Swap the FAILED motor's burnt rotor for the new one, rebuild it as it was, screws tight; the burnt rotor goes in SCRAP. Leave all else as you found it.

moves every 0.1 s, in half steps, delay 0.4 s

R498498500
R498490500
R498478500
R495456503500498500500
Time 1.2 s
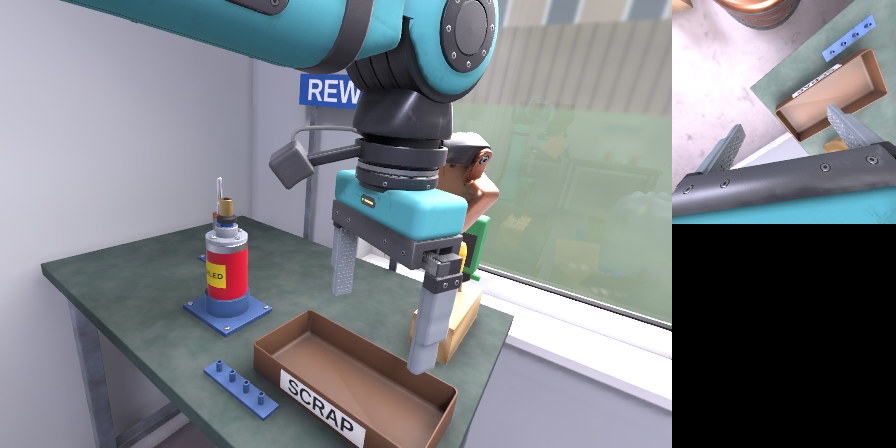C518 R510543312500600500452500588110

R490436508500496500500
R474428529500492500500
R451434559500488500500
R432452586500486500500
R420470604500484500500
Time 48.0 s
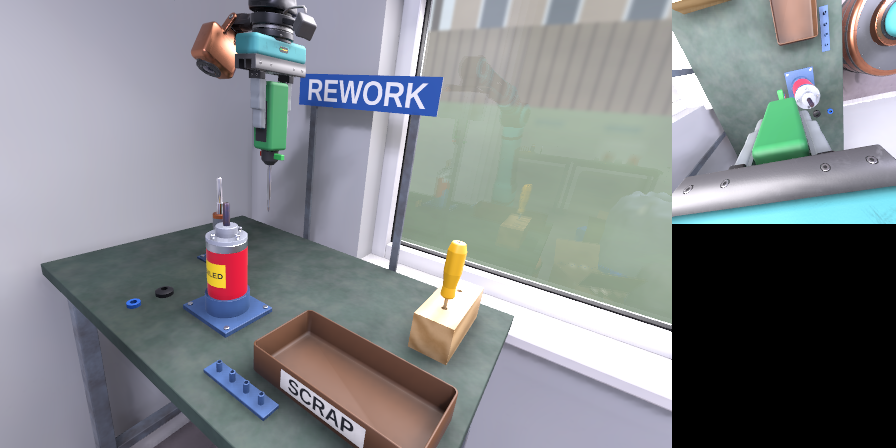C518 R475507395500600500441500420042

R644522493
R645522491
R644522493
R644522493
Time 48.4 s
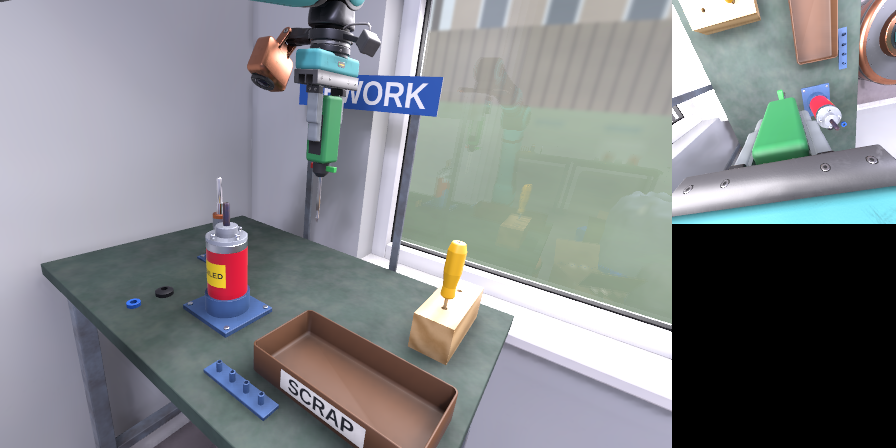C518 R497511395500600500440500420042

R644520493
R644520493
R644522493
R644522493
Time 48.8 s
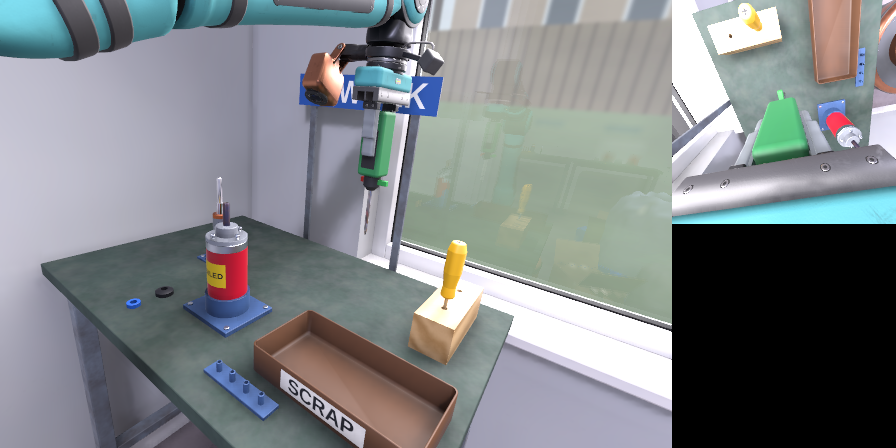C518 R520515394500600500441500420042

R642524492
R634524493
R607526493
R577528493
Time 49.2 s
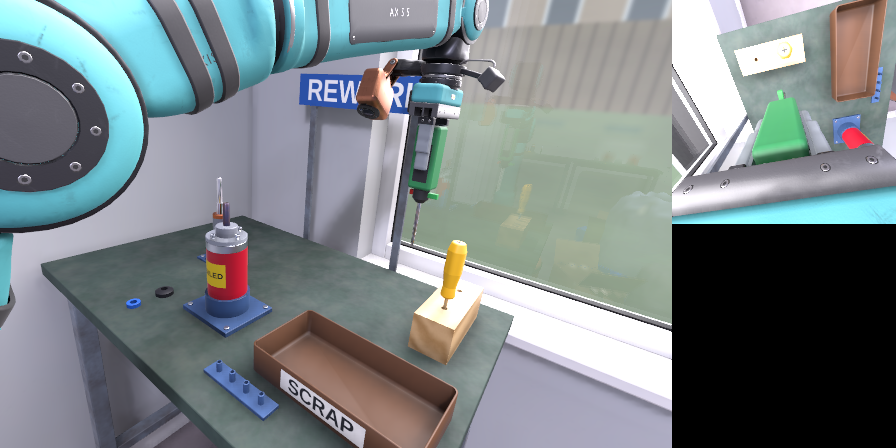C518 R543519394500600500440500420042

R542532494
R517532495
R505524497
hold
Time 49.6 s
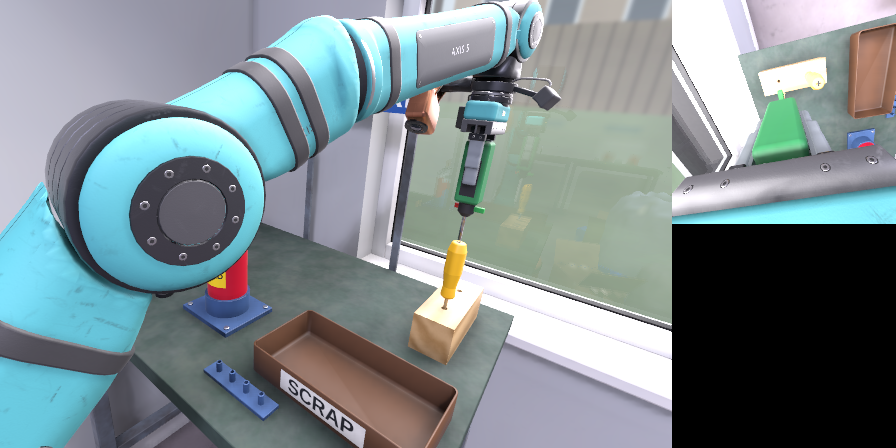C518 R563524393500600500440500420042

hold
hold
hold
hold
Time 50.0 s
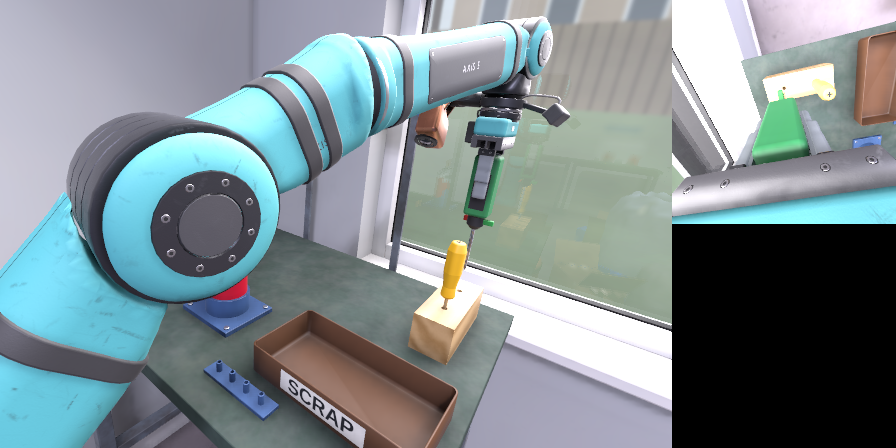C518 R567529393500600500440500420042

R499512496
R499528496500502500500
R499548496
R499556496
R499556496
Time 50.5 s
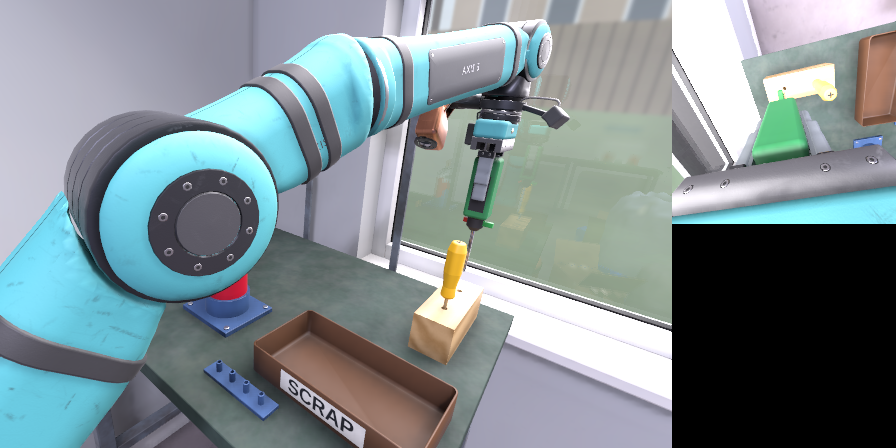C518 R567529393500600500440500420042

R499550496
R499550496
R498556498
R498562498
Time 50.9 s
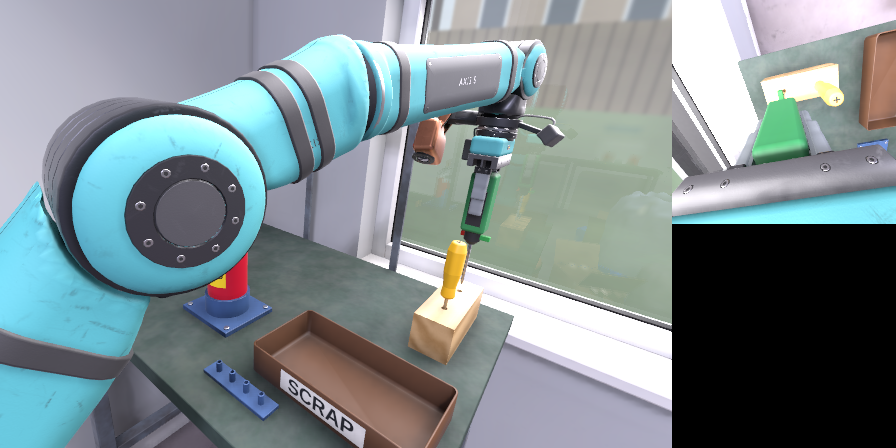C518 R567537393500600500440500420042

R498562498
R498554498
R499540496
hold
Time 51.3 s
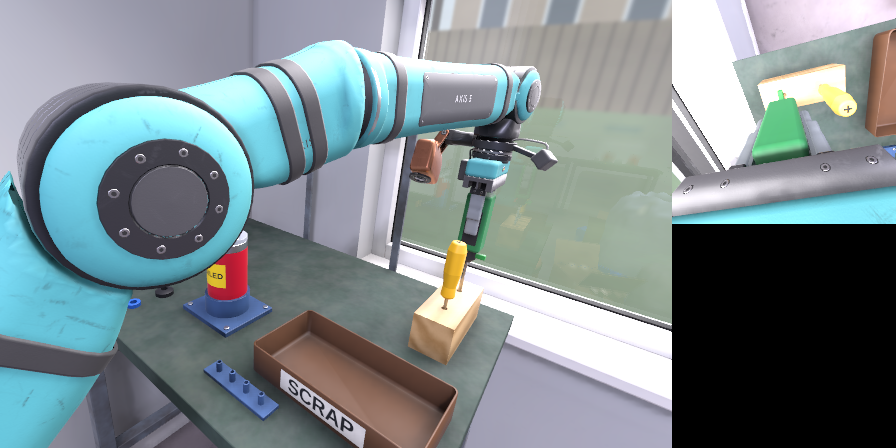C518 R567546393500600500440500420042

R499508496
hold
hold
hold
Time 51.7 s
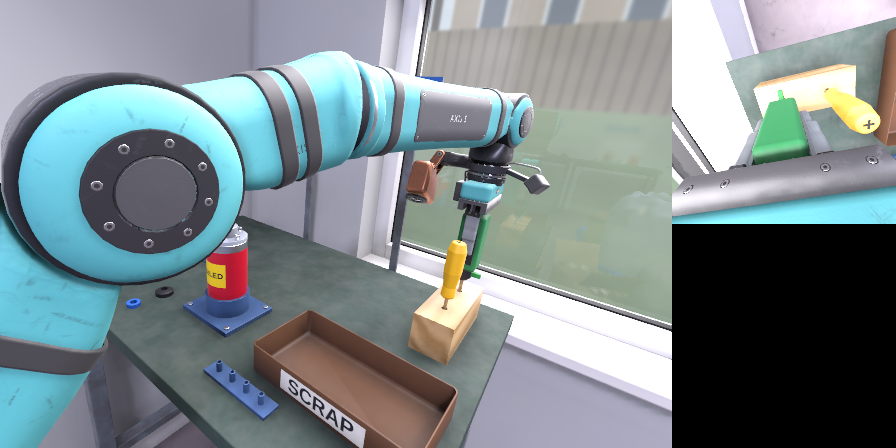C518 R567555393500600500440500420042

R500500498500500500522
hold
hold
hold
R498488498
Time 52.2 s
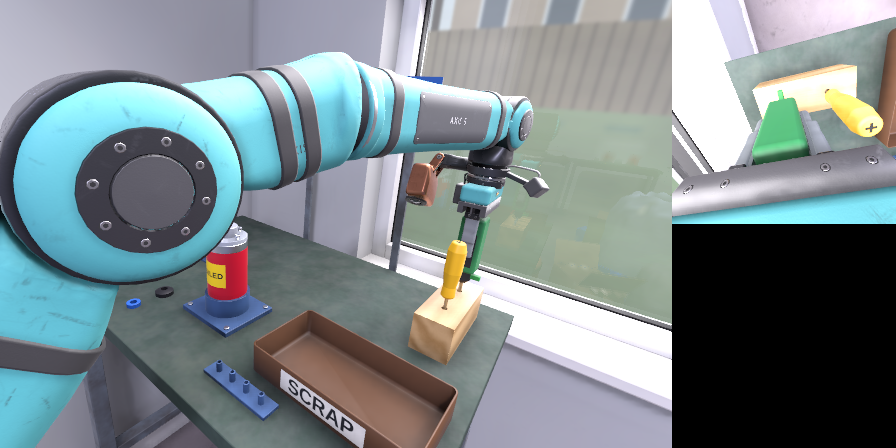C518 R567556393500600500440500420042

R498472498
R498440498
R498404498
R496386497500502500500
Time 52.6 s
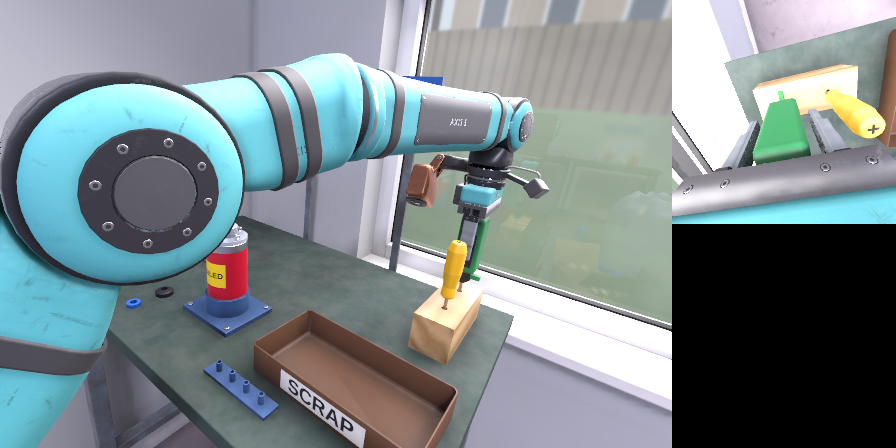C518 R567556393500600500440500420064

R496388497500506500500
R484404497500516500500
R464424495500528500500
R440442494500540500500
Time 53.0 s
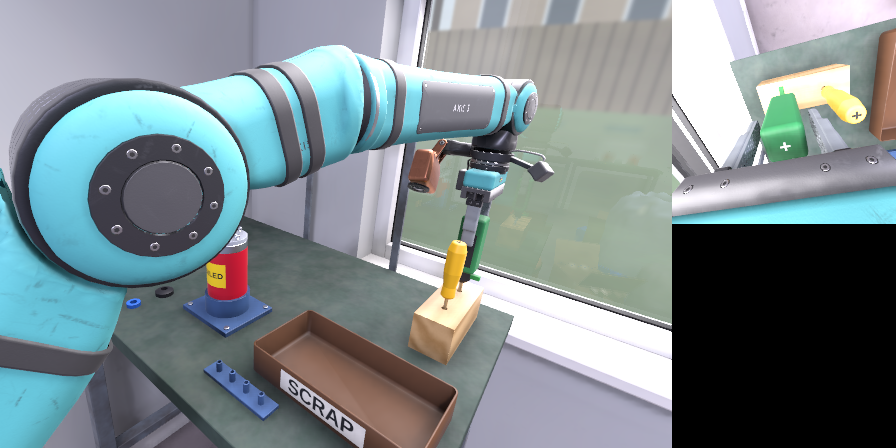C518 R567547393500600500440500420064

R420458494500548500500
R407476493500552500500
R401488496500554500500
R399496494502554500490
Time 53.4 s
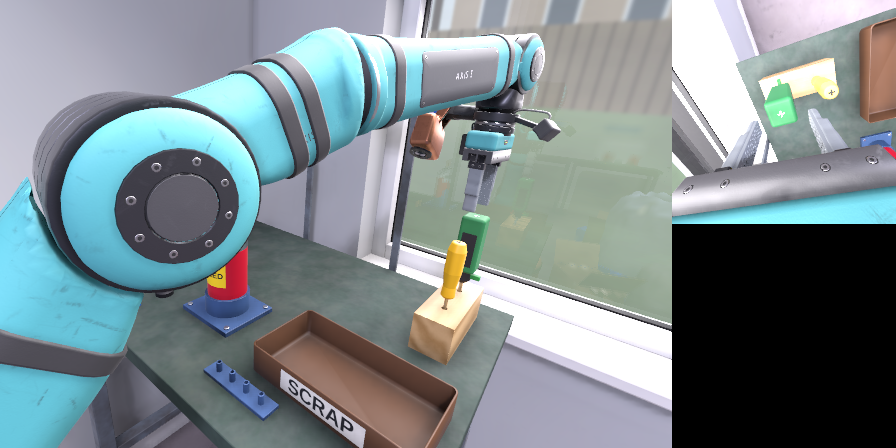C518 R564533393500600500433500426064

R399498494502554500500
R399500494502552500500
R399500494500552500500
R399500496500552500500
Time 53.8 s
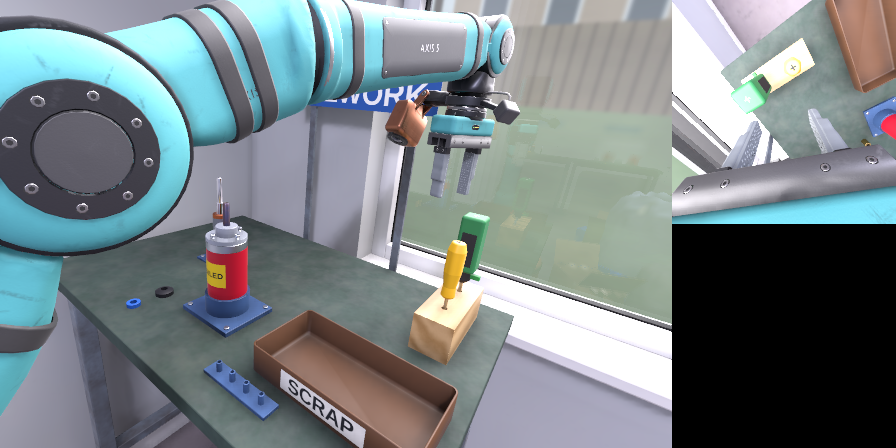C518 R550529393500600500415500448064

R399500496500552500500
R399500494502554500500
R399502494502554500500
R399500494502554500500
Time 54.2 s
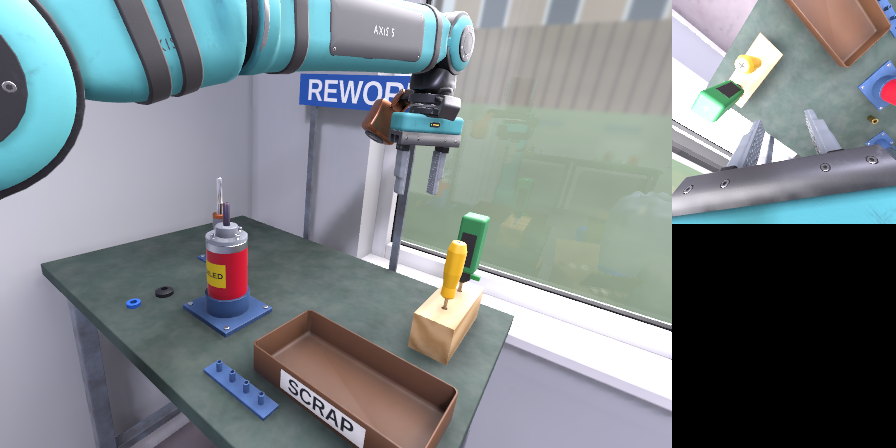C518 R535530392500600500403500474054

R399500496500552502500
R401500496500552502500
R401500496500552500500
R401502494502554500500
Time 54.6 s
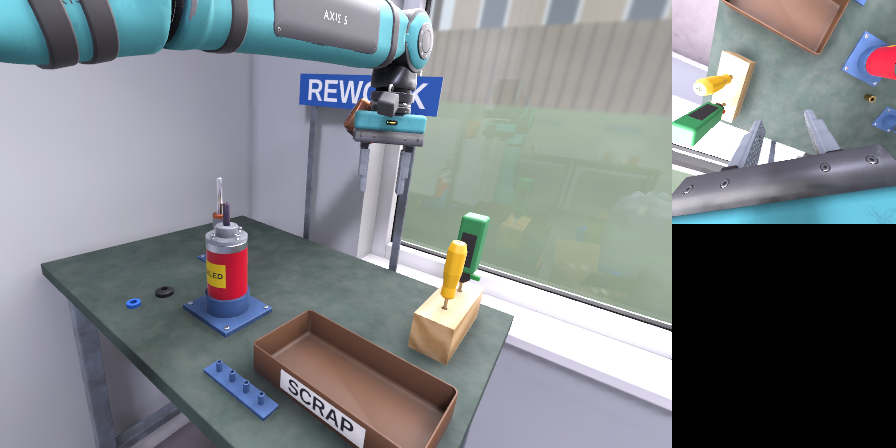C518 R519530391501600500400501503054

R399500494502554500500
R399502494502554500500
R399502496500552500500
R399502494500552500500
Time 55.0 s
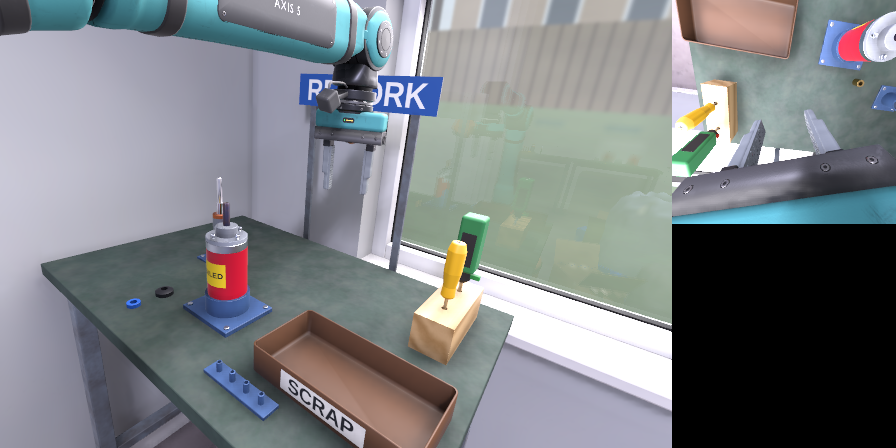C518 R504531391500600500405500531054

R399500494500552502500
R399500494500554502500
R399502494500554502500
R399504496500554500500
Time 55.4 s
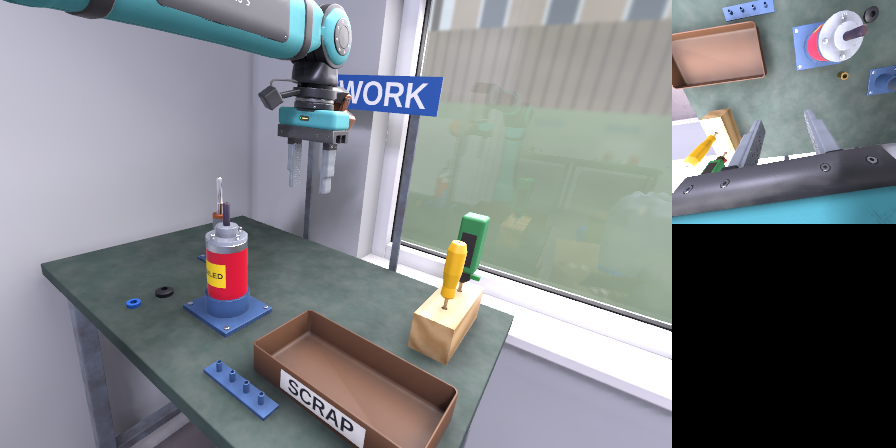C518 R488532391500600500418500557054

R399508494502554500500
R405520495502552500500
R413536495502552500500
R435554497500552500500
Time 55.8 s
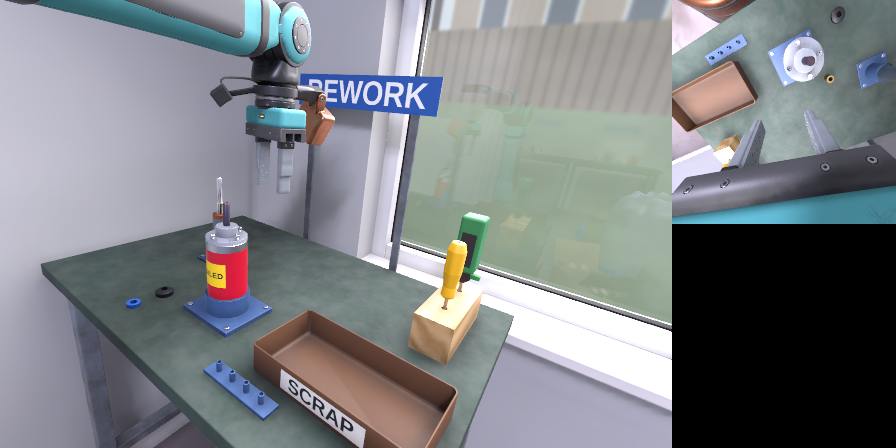C518 R472532390500600500438500578054

R460568496500550500500
R480574496500542500500
R493576496500528502500
R498566498
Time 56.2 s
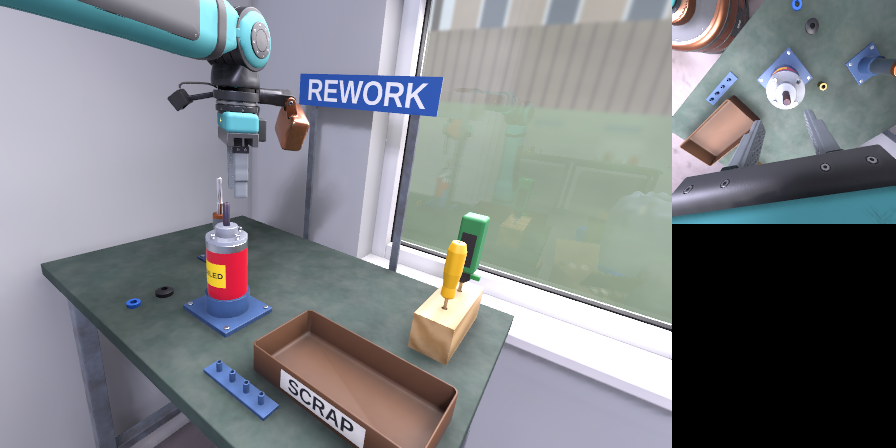C518 R458536390500600500463500593054

R498554498500506500500
R500534498
R499518496
hold
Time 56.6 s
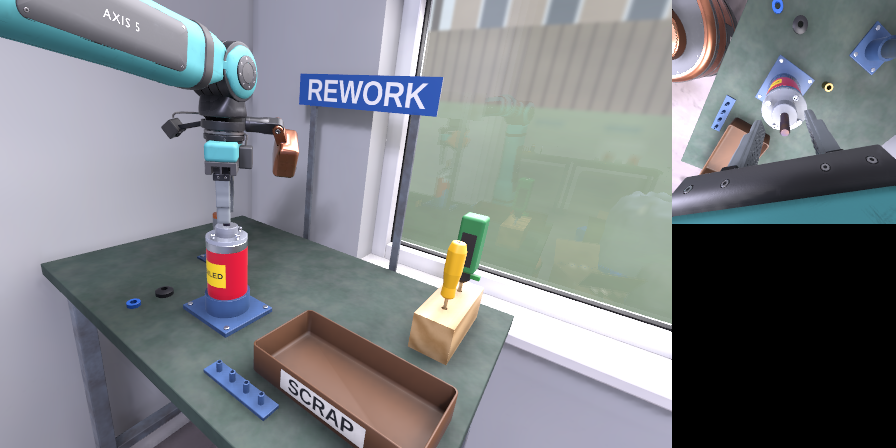C518 R454548389500600500484500599054

hold
hold
R498498498500500500460
R498498498500500500460
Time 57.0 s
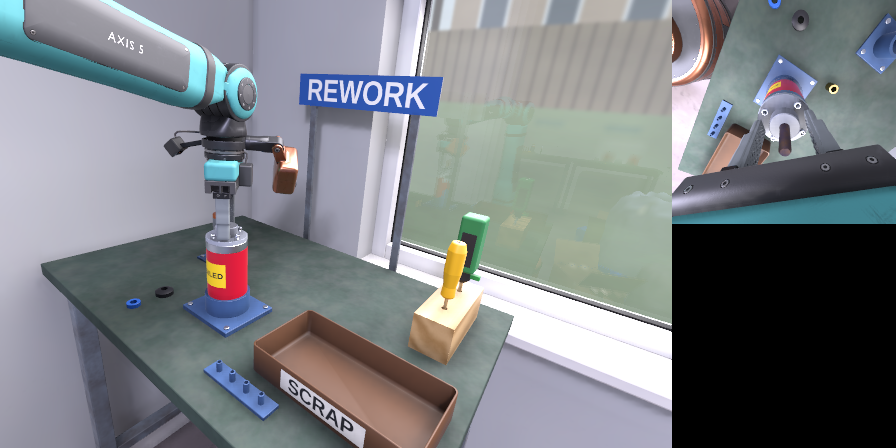C518 R454554389500600500485500599054

R498498498500500500460
R500498498500500500463
R500496498
R500492498
R498486498
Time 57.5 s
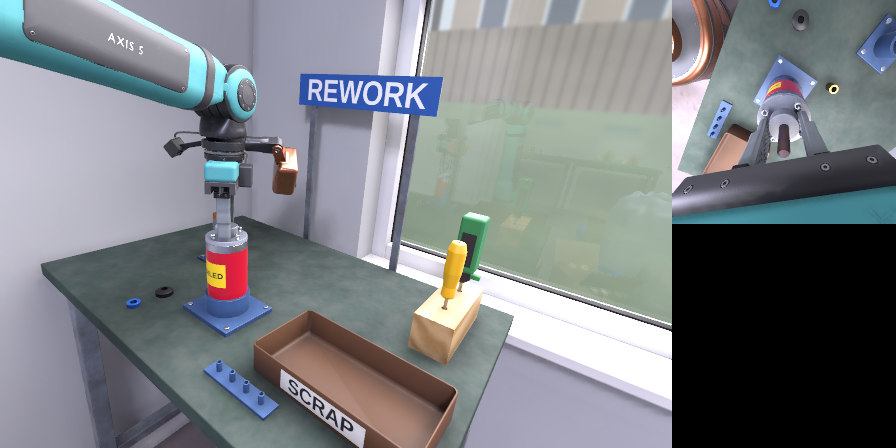C518 R454554389500600500485500599037

R498478498
R498470498
R498458498
R498444498
R499420496
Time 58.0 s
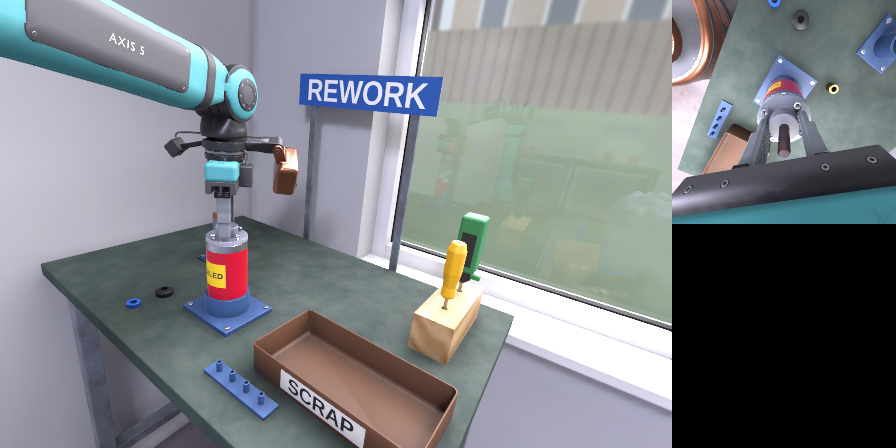C518 R454554390500600500485500599037

R499398496
R501404496
R500430498
R500460498
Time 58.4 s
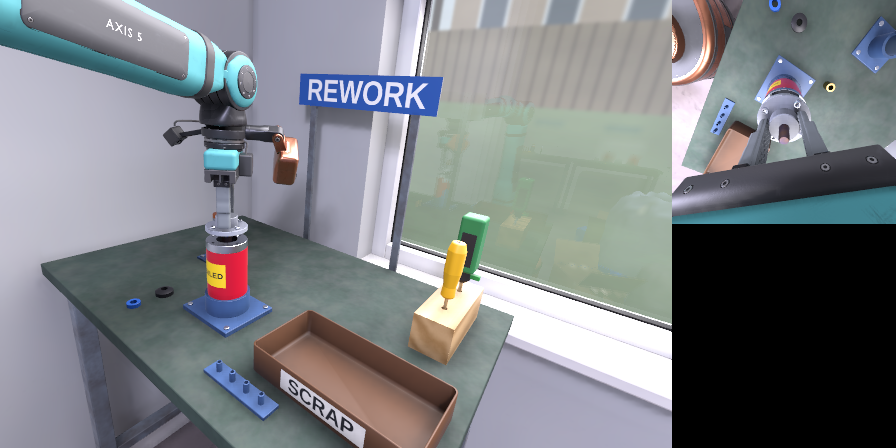C518 R454548390500600500485500599037

hold
R498490498
hold
hold
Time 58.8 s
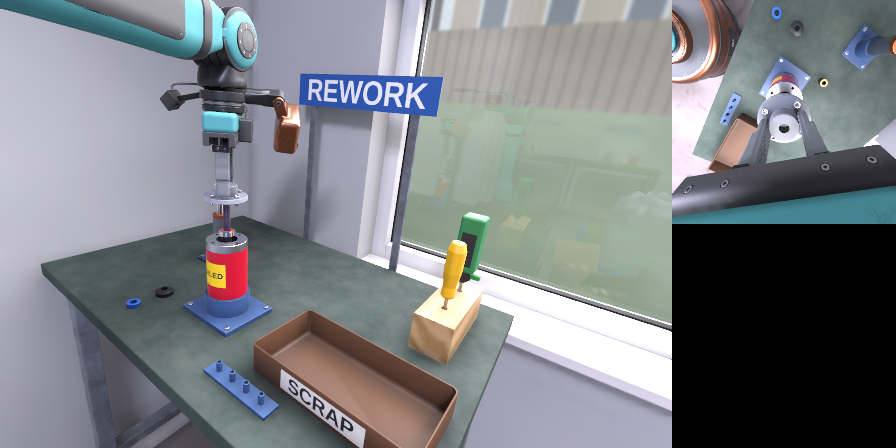C518 R454535389500600500485500599037

hold
R511498508
R524496521
R550498545
R572500566
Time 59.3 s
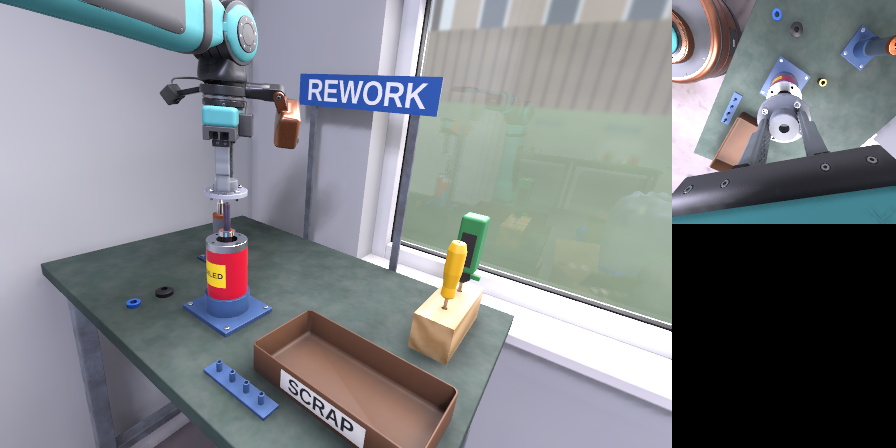C518 R454533390500600500485500599037

R586514581
R591534584
R579566573
R562594555
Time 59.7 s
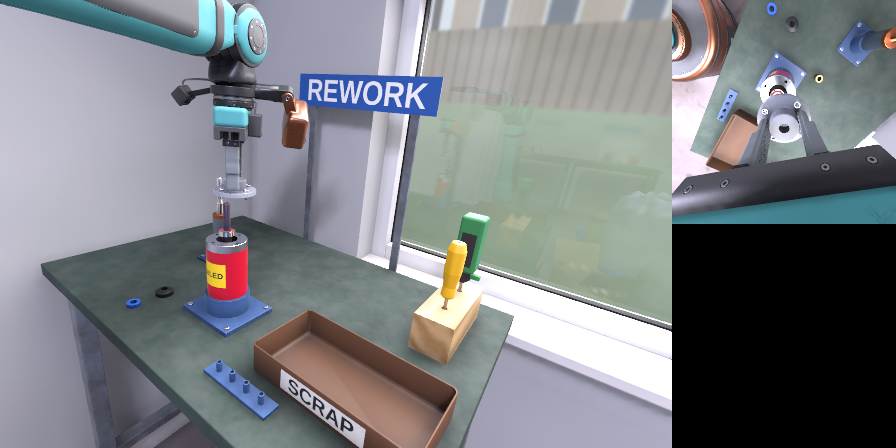C518 R459533394500600500485500599037

R540618537
R525630519
R511638508
R504640503
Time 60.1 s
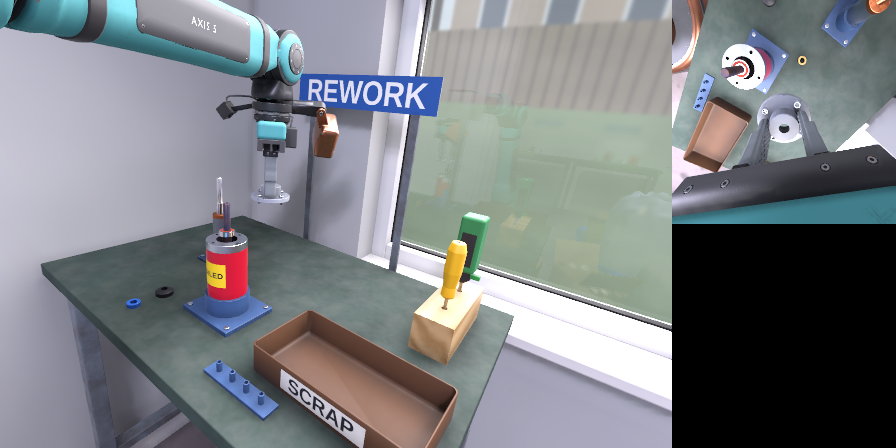C518 R472540407500600500485500599037

R500640500
R498638498
R499624496
R501604496
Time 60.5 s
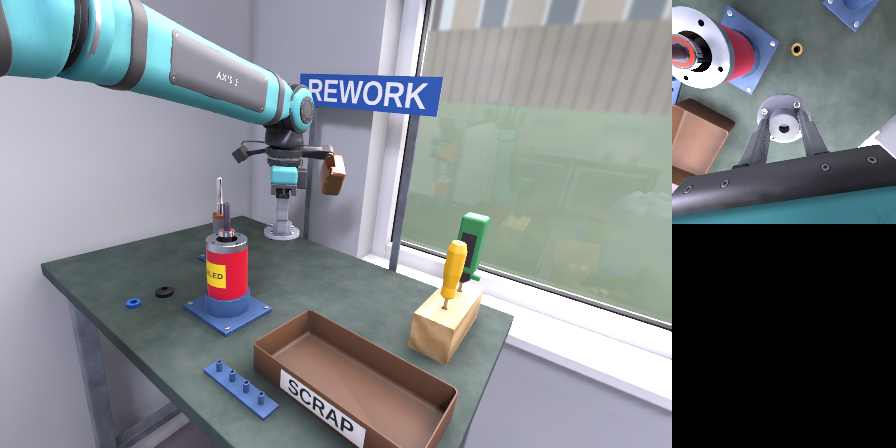C518 R476561411500600500485500599037

R501574496
R500546498
R498522498
hold
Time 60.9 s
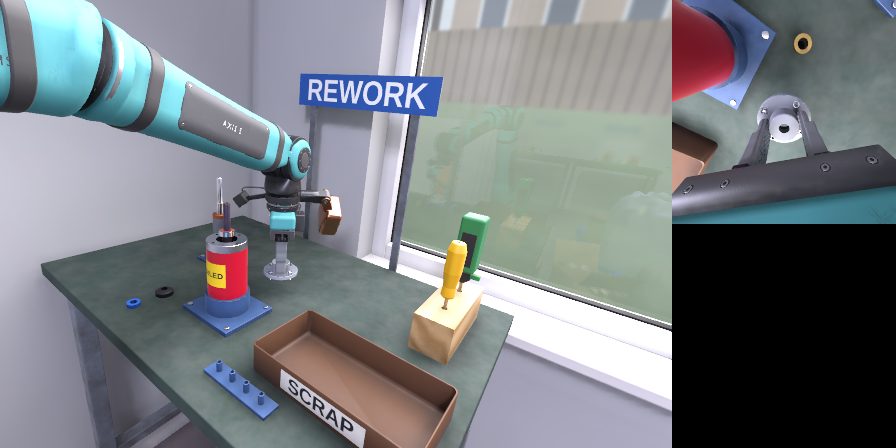C518 R476582411500600500485500599037

hold
hold
R498498498500500500517
hold
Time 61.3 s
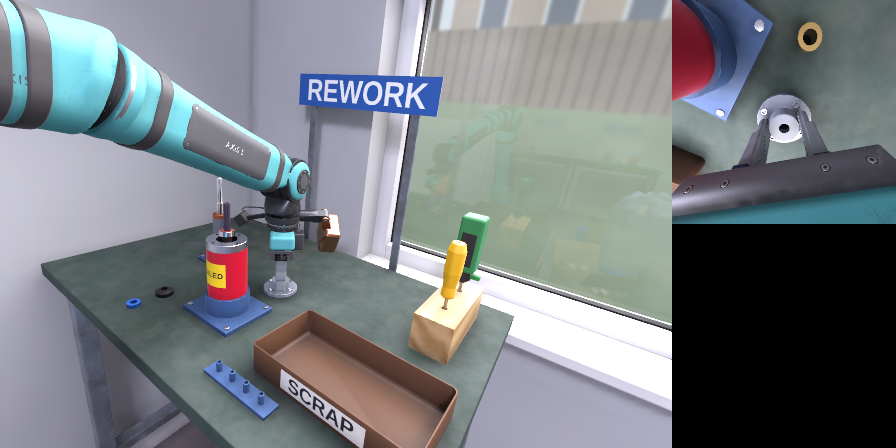C518 R477590411500600500485500599037

hold
hold
R500494498
R500482498
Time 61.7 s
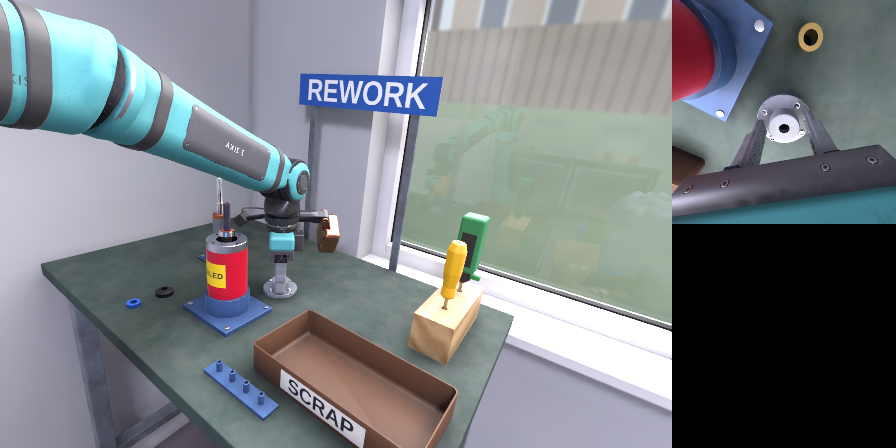C518 R476591411500600500485500599054

R500466498502498500500
R497436495502490500500
R492410490500478500500
R483390482500466500500
R473382474500458500500
R462384464500454500500
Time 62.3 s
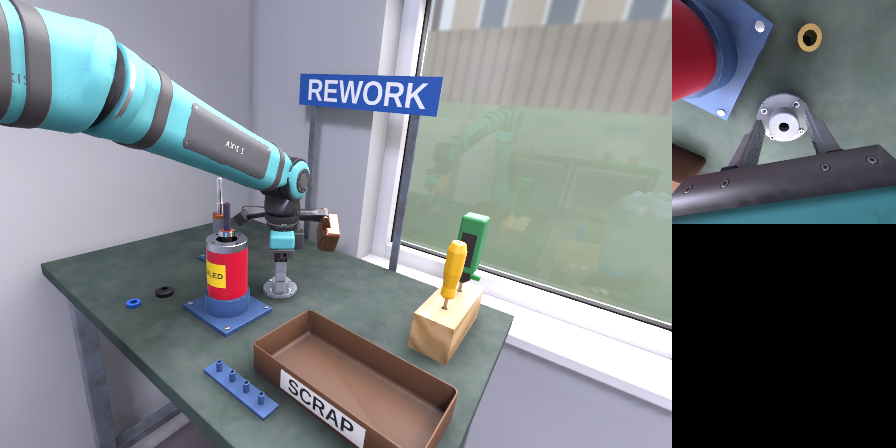C518 R476589411500600500485500599054

R454388454500452500490
R446396446500452500500
R441400441500452500500
R437402438500452500500
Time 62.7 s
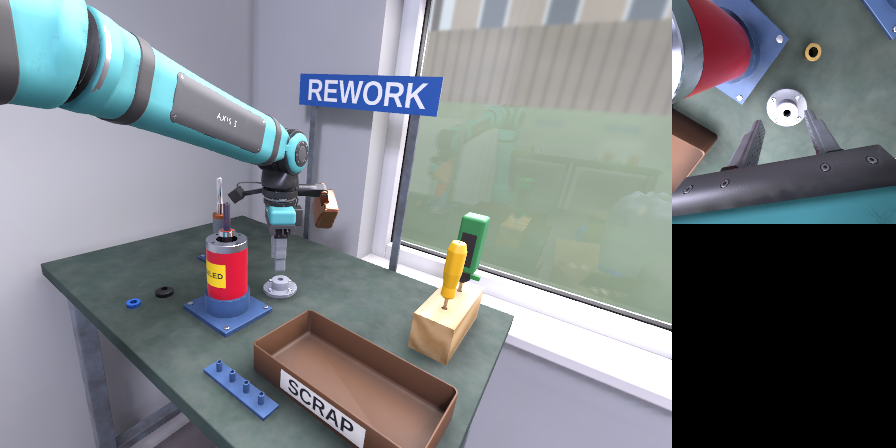C518 R475575409500600500471500596054

R435406438500452500500
R441418441500456500500
R446436446500462500500
R461474459500468502500
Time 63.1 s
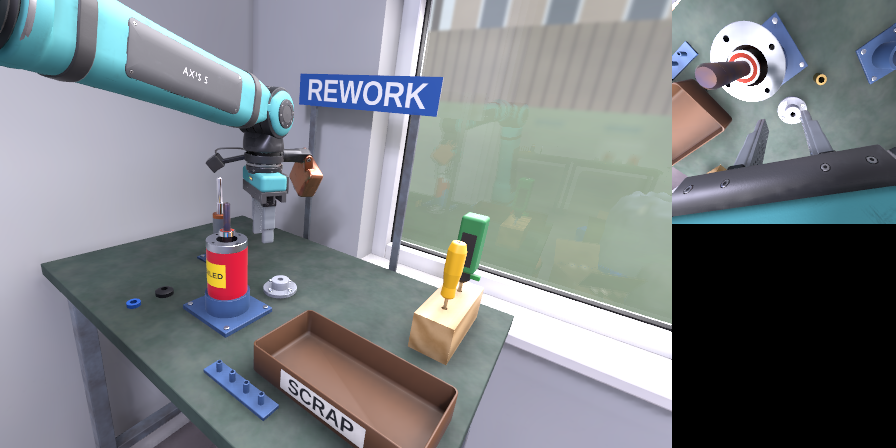C518 R467558402500600500447500585044

R475510474500474502500
R488542487500482502500
R495556493500490500500
R497554495
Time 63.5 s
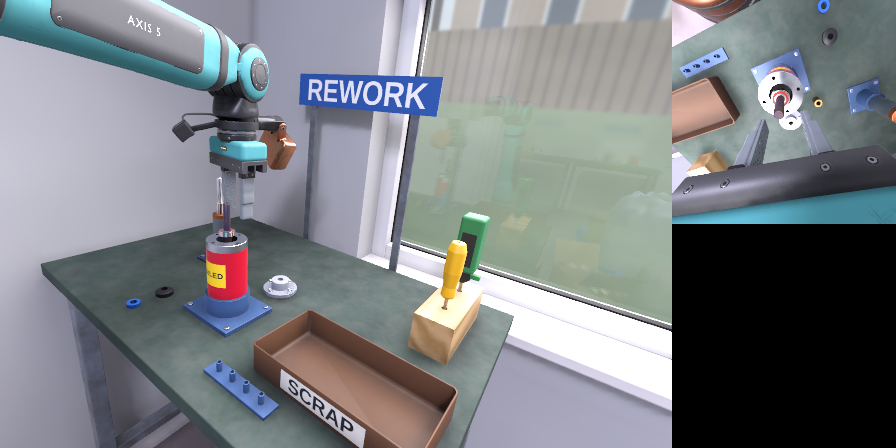C518 R458545392500600500428500569044

R499540496
R498524498
hold
hold
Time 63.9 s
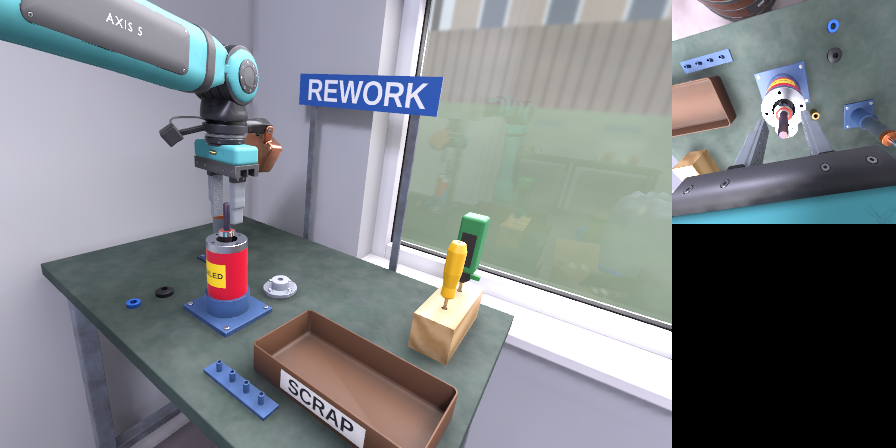C518 R455549390500600500420500560044

hold
hold
R499496496500500500460
R501496496500500500460
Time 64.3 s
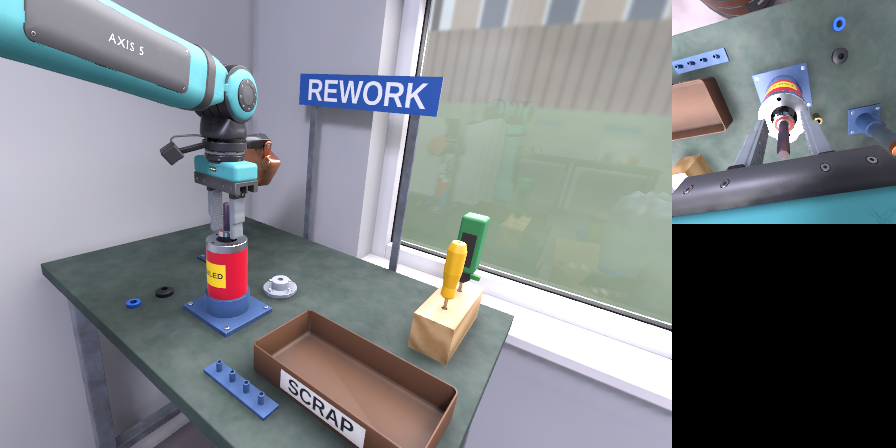C518 R454554390500600500420500560044

R500496498500500500460
R500498498
hold
R498496498506500501500
R498494498508500502500
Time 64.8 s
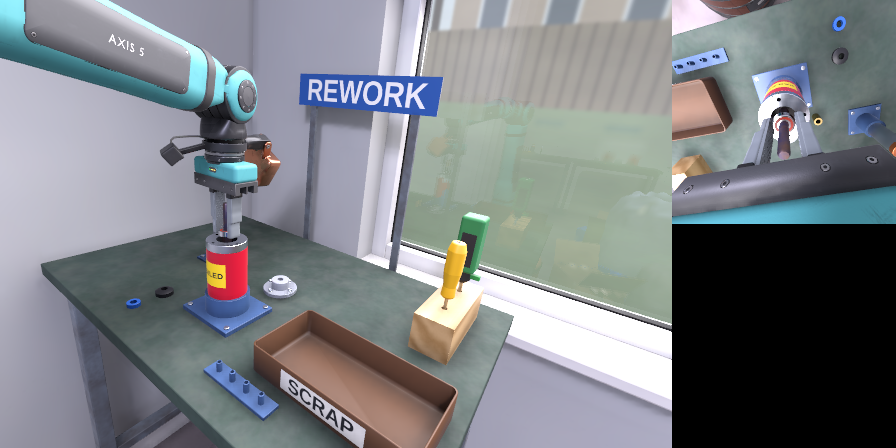C518 R454554389500600500420500560027

R498484498510500502500
R498474498
R498454498
R498438498
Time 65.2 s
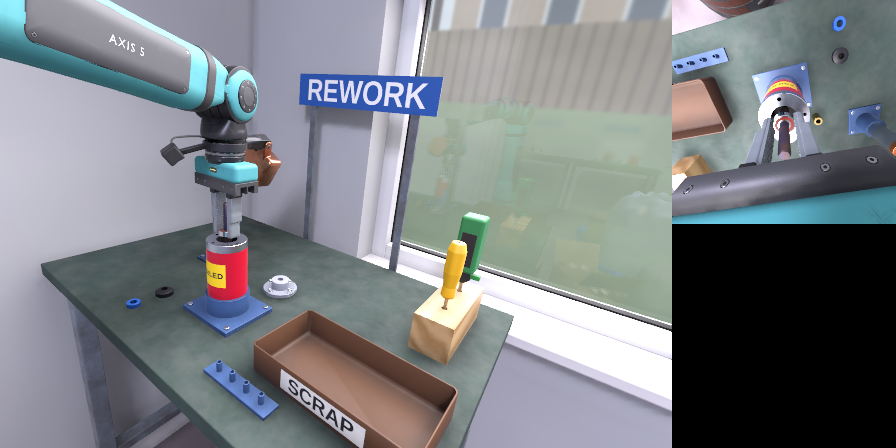C518 R455554390500600501420499560027

R498424498
R499412496
R499416496
R499428496
